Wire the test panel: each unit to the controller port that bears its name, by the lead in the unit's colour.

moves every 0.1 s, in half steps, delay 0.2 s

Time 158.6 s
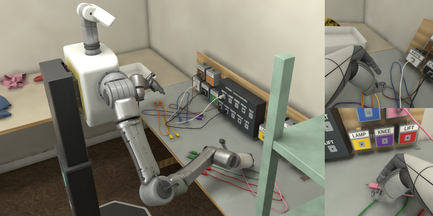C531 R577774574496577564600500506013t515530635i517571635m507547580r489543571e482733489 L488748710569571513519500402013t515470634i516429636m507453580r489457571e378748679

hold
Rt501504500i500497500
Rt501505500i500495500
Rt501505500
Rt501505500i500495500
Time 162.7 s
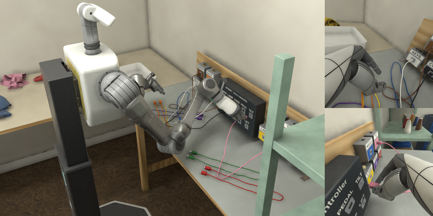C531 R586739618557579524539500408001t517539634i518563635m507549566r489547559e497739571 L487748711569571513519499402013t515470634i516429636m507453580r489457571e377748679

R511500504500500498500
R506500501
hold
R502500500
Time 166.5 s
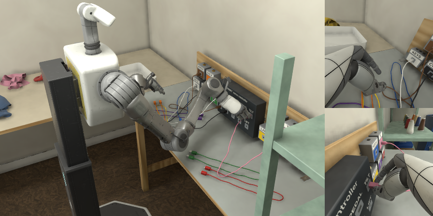C531 R592740621558578524539499408001t517539634i519563635m507549567r489547560e501737572 L487748711569571513519499402013t515470634i516429636m507453580r489457571e377748679

R502498498t500499500i499501500
Ri499501500
R500500498t500500499i499501500
R488492492t499497499i499504499
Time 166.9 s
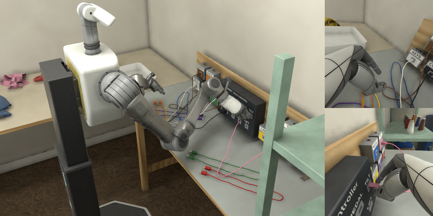C531 R593740621558578524539499408005t516536634i517565635m507549567r489547559e501737572 L487748711569571513519499402013t515470634i516429636m507453580r489457571e377748679

R471474483t499494500i499506500m500498504r500498505
R459464473500492500500t499494500i499504500m500496506
R453466466500478500500t500497500m500499505r500499506
R457476461500468500500i500501500m500500503r500499506
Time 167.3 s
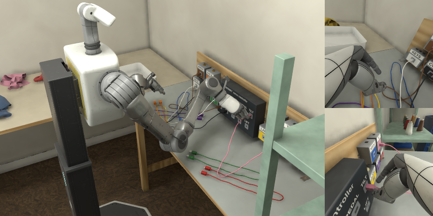C531 R587735618557578525542499409012t515531634i516570635m507547571r489545563e499739570 L488748711569571513519499402013t515470634i516429636m507453580r489457571e377748679

R462484460502464500500t500501500m499502505r500499506e481528428
R467490461502464500500e482524424
R467494461500464500500m499501504r500499502e480520422
R469494461500462500500
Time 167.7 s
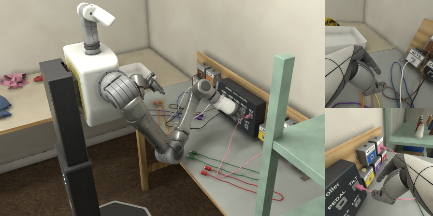C531 R579732610549578539563499422013t515531634i516571635m507548577r489544570e494745555 L487748711569571513519499402013t515470634i516429636m507453580r489457571e377748679

R471496460500462500500m500500502r500500501
R473498460500462500500
R475500460502462500500
R476502457502464500500m500499501e482496408
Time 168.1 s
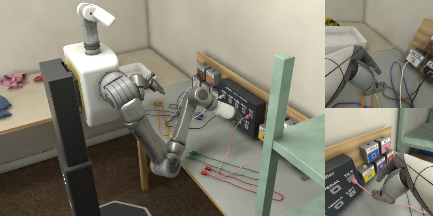C531 R572731603536578551582499443013t515531634i516571635m507548579r489543571e489748538 L487748711569571513519499402013t515470634i516429636m507453580r489457571e377748679

R476504457502464500500
R477506459500462500500
R479508459500462500500
R481508459500462500500
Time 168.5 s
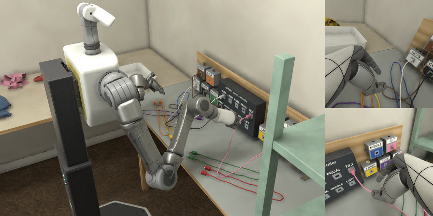C531 R567732595521578559595499468012t515531634i516571635m507547580r489544571e485746518 L488748710569571513519499402013t515470634i516429636m507453580r489457571e377748679

R482510458502464502500
R483512460502464502500
R483514460500462500500
R485514460500462500500
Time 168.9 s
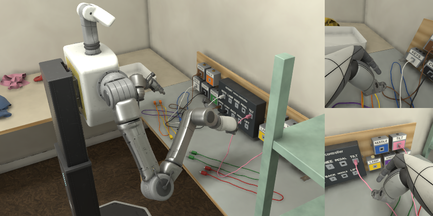C531 R562735586503577563600500495012t515531634i517571635m507547580r489544571e481740499 L488748710569571513519499402013t515470634i516429636m507453580r489457571e377748679

R487516460500464500500
R487518460500464500500
R487522462502462502500
R489524461502462502500
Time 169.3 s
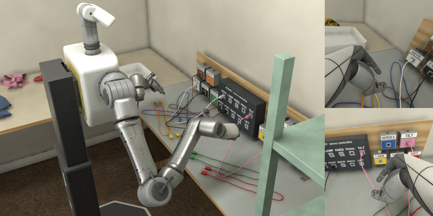C531 R558739578486578561597499523012t515531634i517571635m507547580r489544571e480728481 L488748710569571513519500402013t515470634i516429636m507453580r489457571e377748679

R489526463500464500500
R489528463500464500500
R490532465500462502500
R492534467500462502500
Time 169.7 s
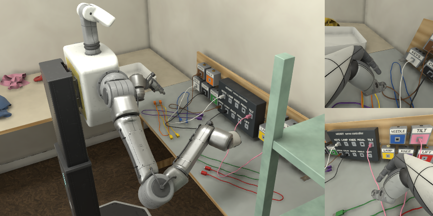C531 R555745570469577556587500549012t515531634i517571635m507547580r489544571e483713469 L488748710569571513519500402013t515470634i516429636m507453580r489457571e377748679

R492536469500464500500
R491540471500464500500
R490542475498462500500
R491542481498466500500
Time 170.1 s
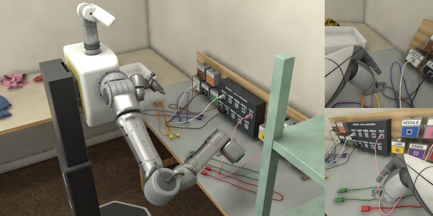C531 R553753563455576546571500571012t515531634i517571635m507547580r489544571e489708468 L488748710569571513519500402013t515470634i516429636m507453580r489457571e378748679

R494540487500476500500
R495530493500486500500
hold
hold
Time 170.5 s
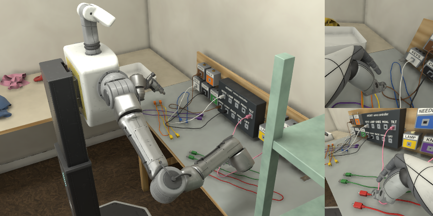C531 R552762559447576537556500583012t515531634i517571635m507547580r489544571e493710472 L488748710569571513519500402013t515470634i516429636m507453580r489457571e377748679

hold
hold
hold
R497498505
hold
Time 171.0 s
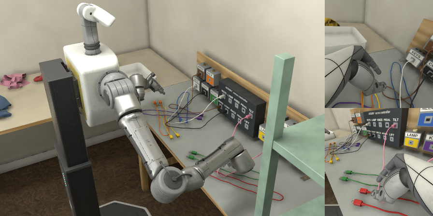C531 R552762559447576536556500583012t515531634i517571635m507547580r489544571e493710473 L488748710569571513519500402013t515470634i516429636m507453580r489457571e377748679

hold
R498498502
hold
R498498500500498500500
R487508506
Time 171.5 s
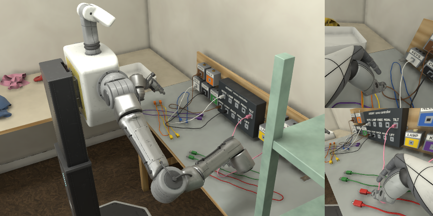C531 R552762560447577536556500583012t515531634i517571635m507547580r489544571e493711473 L488748710569571513519500402013t515470634i516429636m507453580r489457571e377748679

R475520517
R465530522500498500500
R464536525500496498500
R467534522500494498500
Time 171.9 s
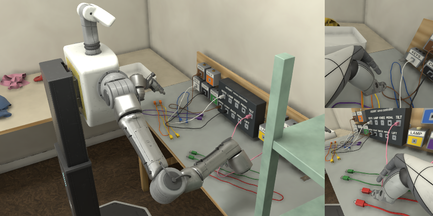C531 R547766562446576535555500584012t515531634i517571635m507547580r489544571e492713474 L488748710569571513519500402013t515470634i516429636m507453580r489457571e377748679

R475532517500494500500
R484524511500496500500
R489518506
R492510503
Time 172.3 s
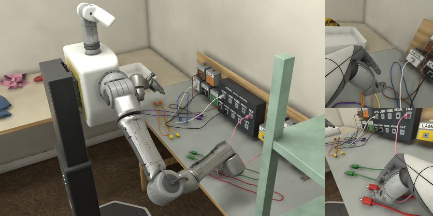C531 R542773566445576533552500586012t515531634i517571635m507547580r489544571e490717476 L488748710569571513519500402013t515470634i516429636m507453580r489457571e378748679

hold
hold
Rt500499501
hold
Rt500502500i500496500
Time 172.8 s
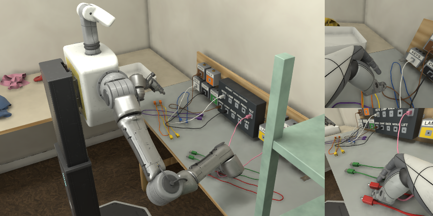C531 R542775566445577533551500586012t515531634i517571635m507547580r489544571e490718476 L488748710569571513519500402013t515470634i516429636m507453580r489457571e377748679

R498500500t501504500
Ri500496500
Rt500504500i500495500
Rt500504500i500495500
Rt501504500i501495500
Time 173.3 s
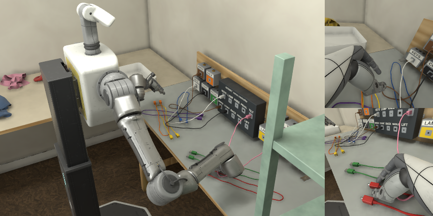C531 R542775566445577533551500586006t516534634i517566635m507547580r489544571e490718476 L488748710569571513519500402013t515470634i516429636m507453580r489457571e378748679

Rt501505500i501495500
Rt501505498i501494498
Rt502521493i503479492m500500498r500500498
Rt504535485i506467483m500500496r500500497
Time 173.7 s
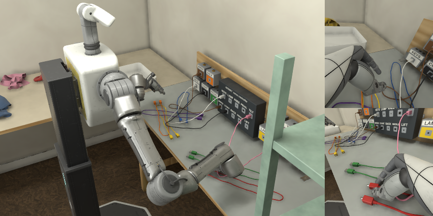C531 R542775566445577533551500586003t516536635i517563636m507547580r489544571e490718476 L488748710569571513519500402013t515470634i516429636m507453580r489457571e378748679

Rt505540481i508463479r500500497
R498498500t505539481i508463479m500500497r500500497
R504482499t505539481m500500497r500500497
R514462498t505537482i508464480m500500497r500500497
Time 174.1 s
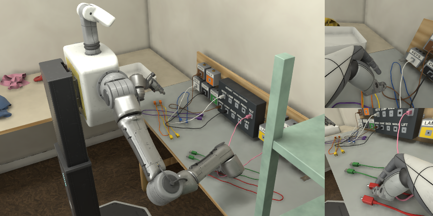C531 R542775566445577533551500586000t516538634i517561635m507547576r489544568e490718476 L488748710569571513519500402013t515470634i516429636m507453580r489457571e378748679

R521440502498510500500t504530487i506471486m500500497r500500497
R522428512494524503500t502522492i504479491m500500497r500501497
R520426521494532503500t502520493i504480492m500500497r500501497
R517432527494536503500t503524491i504476490m500500497r500501497
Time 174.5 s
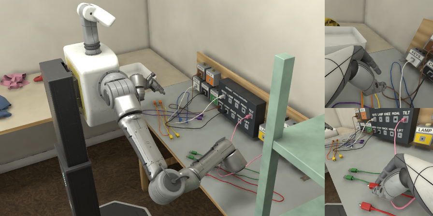C531 R546764567447577536558502581000t516538634i518562636m507547572r489544564e491713473 L488748710569571513519500402013t515470634i516429636m507453580r489457571e377748679

R512442532495538505500t503528488i502472486m500501497r500501498
R510450533495538505500t504532486i504468484
R510454535497538505500t505535483i507466481m500501498r500502499
R511460537497540507500t505539481i507463479m500501499
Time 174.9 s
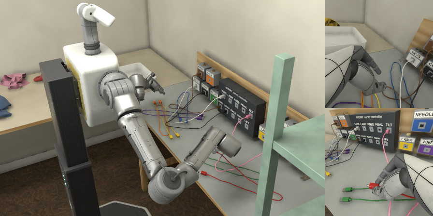C531 R550751574456577546578508562001t516538634i518561636m507548568r489545561e491710471 L488748710569571513519500402013t515470634i516429636m507453580r489457571e377748679

R509466537497540507500t505539481
R509470537497538507500t506538481
R511476537497538507500t506538481
R511480537497538507500t506538481
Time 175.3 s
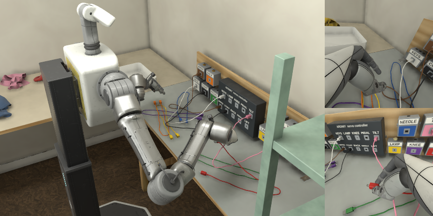C531 R553744582467577555592513538001t516538634i517561636m507549567r489547560e490717476 L488748710569571513519500402013t515470634i516429636m507453580r489457571e378748679

R509482537497538507500t506538481
R511486537499538506500t506538481
R511490537499538506500t506538481
R513492536499538506500t506538481
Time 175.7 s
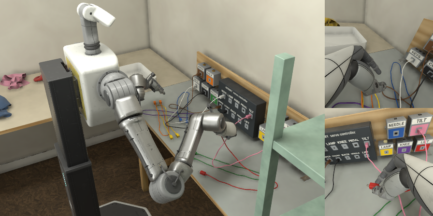C531 R556740590479576561598519510001t517538634i517561636m507549567r489547560e492727488 L488748710569571513519500402013t515470634i516429636m507453580r489457571e378748679

R513496536499538508500t506538481
R512498534499538508500t506538481
R514500534499538506500t506538481
R514502534499538506500t506538481
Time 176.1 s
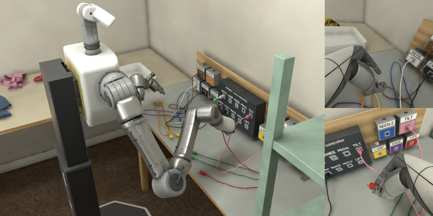C531 R560739597493575565595524482001t517538634i517561636m507549567r489547560e494736503 L488748710569571513519500402013t515470634i516429636m507453580r489457571e378748679

R514508534501538508500t506538481
R516510534503538508500t506538481
R518510533503538506500t506538481
R518514533501538506500t506538481
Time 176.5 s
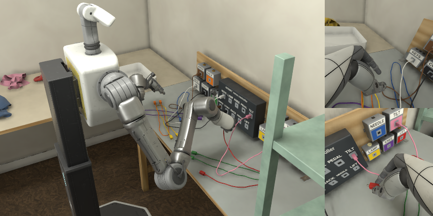C531 R564741605508574566585530457001t517538634i517561636m507549567r489547560e495742520 L488748710569571513519500402013t515470634i516429636m507453580r489457571e378748679

R520516533503538506500t506538481e509508574
R522518533503538506500t506538481
R524520530505538505500t505533485i507467483
R526522530505538505500t504525490i505474489m500500499r500500499
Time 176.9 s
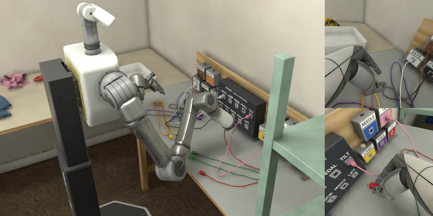C531 R570744612523574564568535435001t517538634i517561636m507549567r489547560e496744535 L488748710569571513519499402013t515470634i516429636m507453580r489457571e377748679

R528526530505538505500t503520493i504479492
R530530529505538505500t503525490i505475489e505494564
R533536529505532503500t503529488i505470486e507490554
R537540526504524501500t504533486i504467483m500500501r500500501e510490545
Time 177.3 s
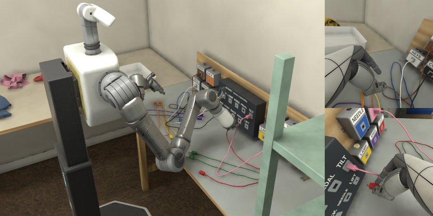C531 R577750618537572558546540421001t517538634i520562636m507549567r489547559e496744550 L487748711569571513519499402013t515470634i516429636m507453580r489457571e377748679

R534536520502514500500t504536483i507464481e511490530
R527530514t505539481i508461478
R516516507t505539480
R504504501502500500500t505538482i508462479
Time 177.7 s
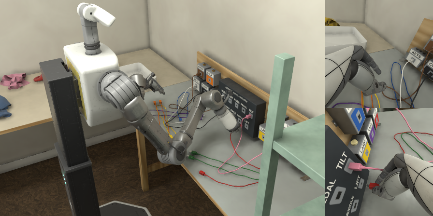C531 R584758623543572554536542416001t517539634i518562636m507549567r489547560e498742557 L488748711569571513519499402013t515470634i516429636m507453580r489457571e377748679

Rt504530487i506469485m500500499r500500499
Rt502522492i504476490
Rt502520493i504479492
R500500498t502520493
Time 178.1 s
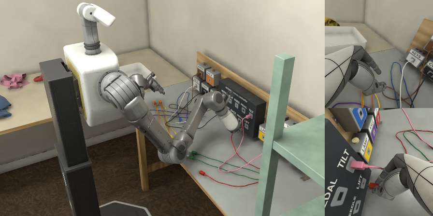C531 R585759624543571555536542417001t517538634i517562636m507549567r489547559e498742557 L487748711569571513519499402013t515470634i516429636m507453580r489457571e377748679

Rt502520493m500500501
Rt502520493r500500501
Rt502520493
Rt502520493
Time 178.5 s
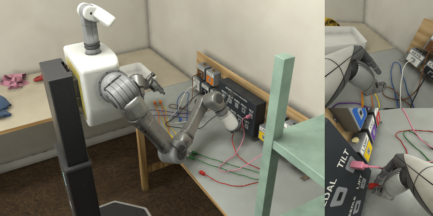C531 R585759624543571555536542417001t516538635i520562636m507549568r489547560e498742557 L488748711569571513519499402013t515470634i516429636m507453580r489457571e377748679

Rt502520493
Rt502520493
Rt502520493
Rt502520493
Rt502520493
Rt502520493
R499498496t502520493
Rt502520493
Rt502520493
Rt502520493
Rt502520493
R500500500502508500500t502520493
R504500501506522501500t502520493
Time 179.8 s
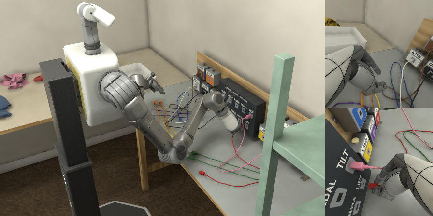C531 R585759623543571555536542417001t516538635i520562636m507549568r489547560e498742557 L488748711569571513519499402013t515470634i516429636m507453580r489457571e377748679

R507500503506522501500t502520493
R507500503t502520493
R507498503502502500500t502520493
R506498501t502520493
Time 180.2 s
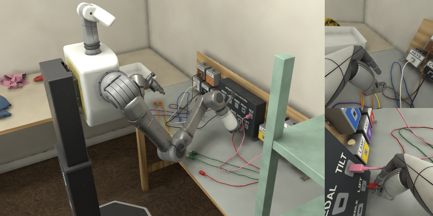C531 R587759624549570552526545415001t516538635i520562636m507549568r489547560e498742562 L487748711569571513519499402013t515470634i516429636m507453580r489457571e377748679

R504498501t502520493
R504498501t502520493
R504498501t502520493
Rt502520493
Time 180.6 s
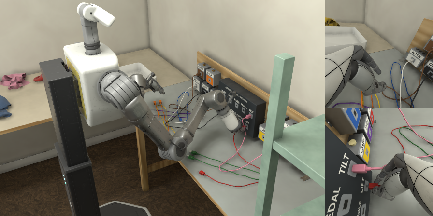C531 R588759624549570552525546415001t516538634i520562637m507549568r489547560e498741562 L488748710569571513519499402013t515470634i516429636m507453580r489457571e377748679

Rt502520493
Rt502520493
Rt502520493
R500498500t502521493
R501500504t502521493
R503500506t502521493
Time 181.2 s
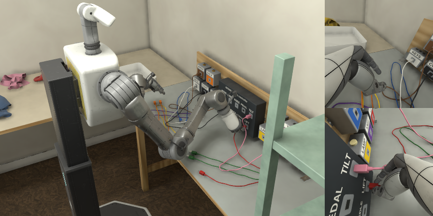C531 R589759625549570552525546415001t516538634i520562637m507549568r489547560e499741563 L488748711569571513519499402013t515470634i516429636m507453580r489457571e377748679

R503500508t502523491i501475489
Rt503527489i502471487
R503500504500500500500t504531487i503467484
R504502501t504535484i505464481
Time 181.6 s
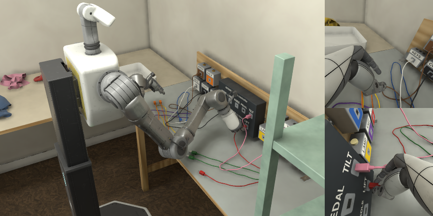C531 R589760626549570552525545415001t517539634i520562637m507549568r489547560e499740564 L487748710569571513519499402013t515470634i516429636m507453580r489457571e377748679

R505500503t505538481i507461478
R507498505t506541479i508459476
R509500506t505540479
R507502505t505540479
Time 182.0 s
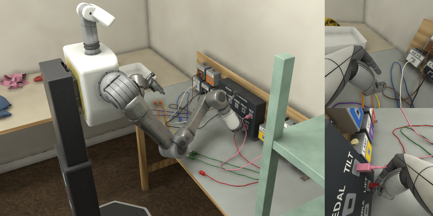C531 R590759626549570552525545414000t517539634i518562636m507549568r489547560e500740564 L487748710569571513519499402013t515470634i516429636m507453580r489457571e377748679

R500500498t505540479e503500493
R495500493t505540480
R495500493t505540479
Rt506540479i509458476
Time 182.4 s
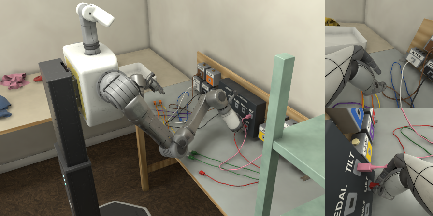C531 R590759626550570552525545415000t517539634i517562636m507549568r489547560e500740563 L487748711569571513519499402013t515470634i516429636m507453580r489457571e378748679

Rt506540479
Rt506540479
Rt505539480i508459477
Rt503526489i505472487m500500502r500498503
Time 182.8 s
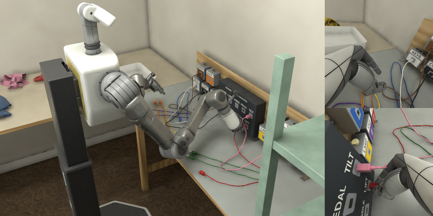C531 R590759626550570552526546415000t517539634i517562636m507549568r489547560e500740563 L488748711569571513519499402013t515470634i516429636m507453580r489457571e377748679

R497500496t500504497i501494496m500499506r500497507
Rt499492500i499507499m500498511r500499508
R498498498t498492500i498509499r500498507
Rt498492500i498509500r500499505
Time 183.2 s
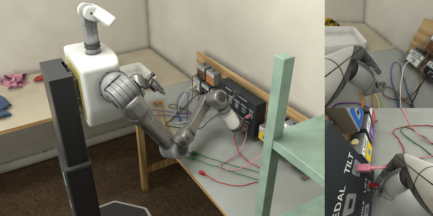C531 R590759625549570552525545415003t516536634i517564635m507547574r489544567e500740563 L488748711569571513519499402013t515470634i516429636m507453580r489457571e377748679

R493492493t499496500i499504500m500500502
R480480477t500499500
R469468461500496498500t500501500i500499500
R461462452498484498500
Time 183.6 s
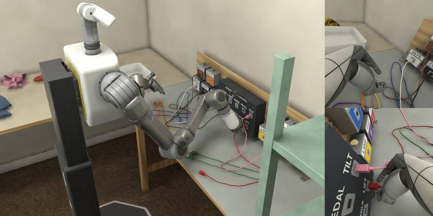C531 R588758624549570552525545415014t515529634i516571635m507547580r489543571e498741562 L488748711569571513519499402013t515470634i516429636m507453580r489457571e377748679

R459462450493472497500e490514435
R461466452493466497500e495510426
R465470453493464497500e495508426
R468474455493462497500e495504426
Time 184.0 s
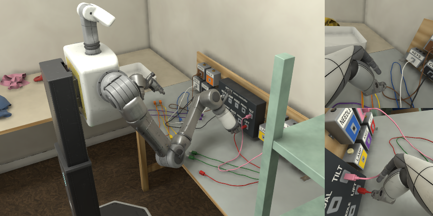C531 R579750614542571557541542419013t515530634i516571635m507547580r489543572e495745549 L487748710569571513519499402013t515470634i516429636m507453580r489457571e377748679

R468476455493462495500e495500424
R470476455493464495500e494496422
R470478455495464495500e492494420
R472482454495464495500e490490419
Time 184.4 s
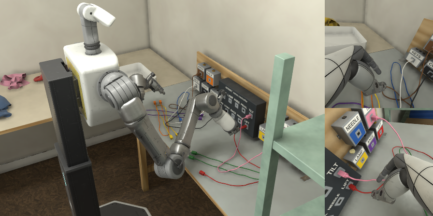C531 R572745605528573563563536431013t515530634i516571635m507547580r489543572e494745533 L488748710569571513519499402013t515470634i516429636m507453580r489457571e377748679

R472484454495464493500e487488417
R472484454497464492500e485484415
R474486454497464494500
R474488454497462492500
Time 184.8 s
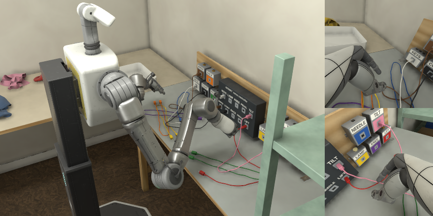C531 R565742595514574566581530449013t515530634i516571635m507547580r489543572e491742515 L488748710569571513519499402013t515470634i516429636m507453580r489457571e377748679

R474490454499462492500
R476494454499464492500
R476496454499464492500
R476498454499464492500
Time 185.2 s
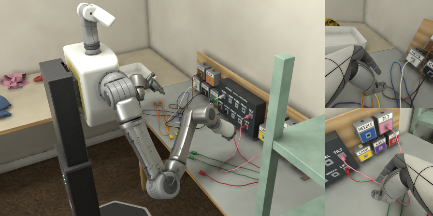C531 R560740585500575566593524473013t515530634i516571635m507547580r489543572e486736497 L488748710569571513519499402013t515470634i516429636m507453580r489457571e377748679

R476500454501464492500
R478504455501464494500
R478508455501464494500
R478512455501464492500e477434429
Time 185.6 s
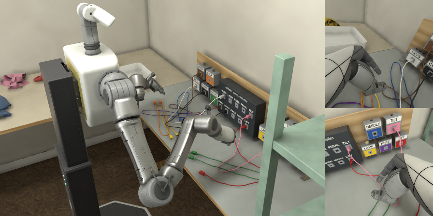C531 R554740576486576563598519499013t515530634i516571635m507547580r489543572e480726479 L488748710569571513519499402013t515470634i516429636m507453580r489457571e377748679

R478514455503464491500
R480516457503464491500
R480520457503464493500
R481524459503464493500
